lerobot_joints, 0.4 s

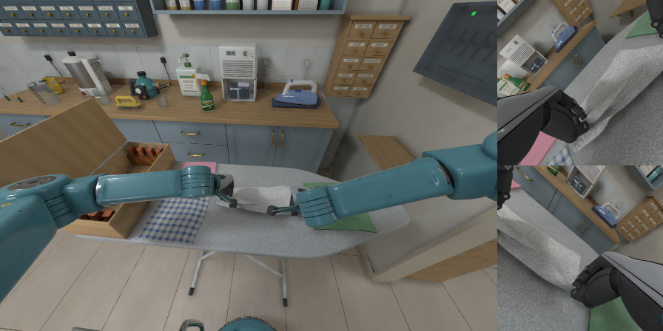R joints 101 27 -121 122 41 -77 118, 444 -107 922, 1 0 -100, 99 -15 0, 0, tips 16 41 123, 20 55 125, 5 53 124. L joints 70 40 -84 117 33 -75 72, 477 119 917, 0 -1 -100, -99 15 0, 0, tips 16 -43 122, 22 -56 124, 4 -54 124. Torso joints 336. Base. Head 6 43. Camera 140 8 1397, 73 7 -68, 10 -99 0
{"right_j1.pos": 101.4, "right_j2.pos": 26.8, "right_j3.pos": -121.0, "right_j4.pos": 121.9, "right_j5.pos": 41.5, "right_j6.pos": -77.3, "right_j7.pos": 118.0, "right_grip.pos": 0, "right_thumb_x.pos": 15.8, "right_thumb_y.pos": 41.2, "right_thumb_z.pos": 123.1, "right_index_x.pos": 20.5, "right_index_y.pos": 54.6, "right_index_z.pos": 125.2, "right_middle_x.pos": 4.8, "right_middle_y.pos": 53.3, "right_middle_z.pos": 123.8, "left_j1.pos": 70.2, "left_j2.pos": 40.2, "left_j3.pos": -84.5, "left_j4.pos": 116.6, "left_j5.pos": 32.5, "left_j6.pos": -75.1, "left_j7.pos": 72.5, "left_grip.pos": 0, "left_thumb_x.pos": 16.0, "left_thumb_y.pos": -43.2, "left_thumb_z.pos": 121.8, "left_index_x.pos": 21.9, "left_index_y.pos": -56.2, "left_index_z.pos": 124.1, "left_middle_x.pos": 3.9, "left_middle_y.pos": -54.3, "left_middle_z.pos": 124.2, "t1.pos": 336.0, "forward.pos": 0.0, "left.pos": 0.0, "turn_left.pos": 0.0, "pan.pos": 5.8, "tilt.pos": 43.1}

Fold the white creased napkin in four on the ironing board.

{"right_j1.pos": 98.4, "right_j2.pos": 26.3, "right_j3.pos": -122.0, "right_j4.pos": 124.2, "right_j5.pos": 38.2, "right_j6.pos": -80.5, "right_j7.pos": 122.1, "right_grip.pos": 0, "right_thumb_x.pos": 16.9, "right_thumb_y.pos": 56.3, "right_thumb_z.pos": 116.9, "right_index_x.pos": 19.8, "right_index_y.pos": 41.8, "right_index_z.pos": 120.0, "right_middle_x.pos": 4.5, "right_middle_y.pos": 50.9, "right_middle_z.pos": 122.4, "left_j1.pos": 68.4, "left_j2.pos": 40.6, "left_j3.pos": -85.5, "left_j4.pos": 118.6, "left_j5.pos": 30.1, "left_j6.pos": -75.6, "left_j7.pos": 73.3, "left_grip.pos": 0, "left_thumb_x.pos": 16.9, "left_thumb_y.pos": -55.1, "left_thumb_z.pos": 116.9, "left_index_x.pos": 20.7, "left_index_y.pos": -46.5, "left_index_z.pos": 120.1, "left_middle_x.pos": 4.7, "left_middle_y.pos": -51.1, "left_middle_z.pos": 122.0, "t1.pos": 336.0, "forward.pos": 0.0, "left.pos": 0.3, "turn_left.pos": 0.0, "pan.pos": 5.7, "tilt.pos": 43.1}
